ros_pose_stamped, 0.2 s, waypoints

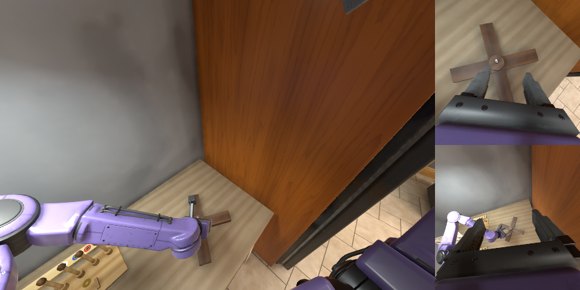R 344 -275 1607, 66 42 -62, 43 -89 -15, 94. L 399 -42 963, 49 -25 -84, -46 -89 0, 66. Base. Camera 132 -27 1565, 74 -24 -63, -31 -95 0
right_pose: {position: {x: 0.3438, y: -0.2755, z: 1.6070}, orientation: {x: -0.884, y: -0.167, z: -0.405, w: 0.162}}
right_gripper: {position: 0.0940}
left_pose: {position: {x: 0.3985, y: -0.0423, z: 0.9629}, orientation: {x: 0.932, y: -0.225, z: 0.278, w: 0.068}}
left_gripper: {position: 0.0657}
base: {forward: 0.0000, left: 0.0000, turn_left: 0.000}

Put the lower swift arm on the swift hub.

right_pose: {position: {x: 0.3436, y: -0.2746, z: 1.6072}, orientation: {x: -0.884, y: -0.167, z: -0.405, w: 0.162}}
left_pose: {position: {x: 0.3983, y: -0.0413, z: 0.9629}, orientation: {x: 0.931, y: -0.225, z: 0.278, w: 0.068}}
base: {forward: -0.0026, left: -0.0001, turn_left: 0.048}
